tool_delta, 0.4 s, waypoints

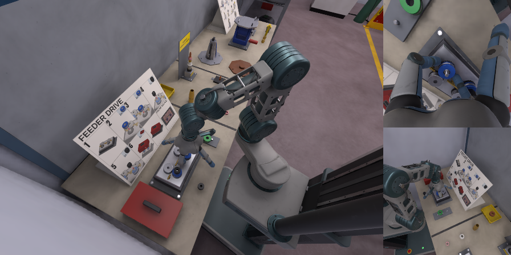R 31 682 329, 0 100 0, -42 0 -91, 46, tips 0 -33 157, 117 0 144, 0 33 157, -115 0 145. Base. Camera 1529, 6 82 57, 100 -7 0

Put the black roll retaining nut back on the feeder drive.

R513510447500500493502t500499500i506500494m500500500r492500493 B500500500
